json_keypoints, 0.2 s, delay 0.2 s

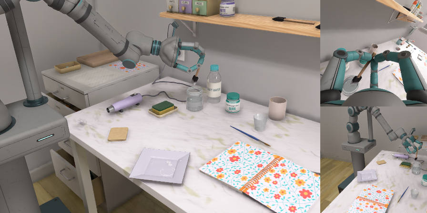R 247 773 248, 67 70 -24, 69 -71 -17, 6, tips 0 -17 160, 10 7 159, -7 6 160. Camera 1063 -112 620, -71 56 -43, 64 77 -5
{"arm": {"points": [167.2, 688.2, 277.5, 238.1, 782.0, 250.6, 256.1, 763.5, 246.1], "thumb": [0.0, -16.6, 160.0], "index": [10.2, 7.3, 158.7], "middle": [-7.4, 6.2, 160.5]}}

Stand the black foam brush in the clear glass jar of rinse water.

{"arm": {"points": [164.4, 694.4, 272.7, 235.0, 788.6, 247.4, 249.3, 775.0, 244.4], "thumb": [0.0, -13.4, 158.0], "index": [9.1, 5.5, 157.5], "middle": [-4.3, 2.4, 156.8]}}
